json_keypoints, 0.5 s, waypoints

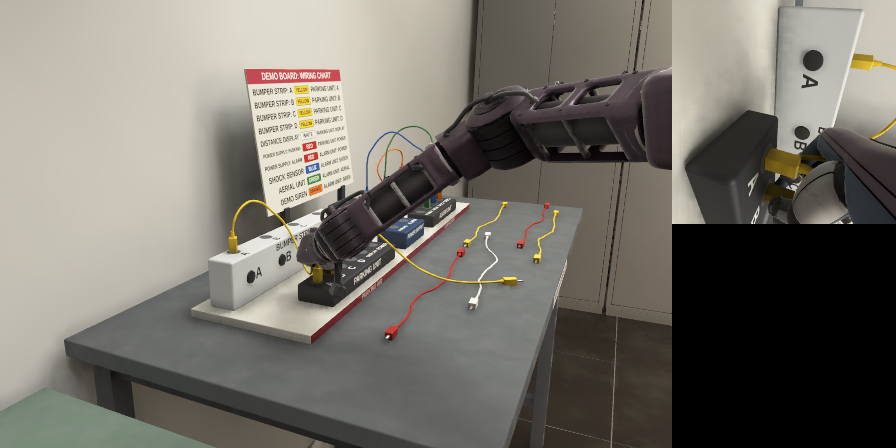R 397 -673 61, -40 -70 -59, 86 -51 2, 0, tips 10 32 103, 13 51 106, 5 38 53, -8 36 47, -19 35 43. Base. Camera 447 273 396, -6 -96 -26, -100 7 -1
{"arm": {"points": [445.7, -589.1, 131.6, 388.8, -668.2, 60.9, 406.0, -678.4, 61.3], "thumb": [10.0, 31.8, 103.0], "index": [12.9, 50.6, 106.4], "middle": [5.1, 37.7, 52.9], "ring": [-8.4, 36.1, 47.2], "little": [-18.7, 35.0, 42.6]}, "base": [0.0, 0.0, 0.000]}

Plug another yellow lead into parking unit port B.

{"arm": {"points": [449.0, -591.5, 132.2, 391.5, -670.1, 61.3, 408.7, -680.3, 61.5], "thumb": [12.9, 25.6, 103.1], "index": [13.9, 51.5, 104.4], "middle": [5.1, 36.7, 60.9], "ring": [-8.4, 33.1, 52.2], "little": [-17.8, 33.0, 47.8]}, "base": [0.1, -0.3, 0.000]}
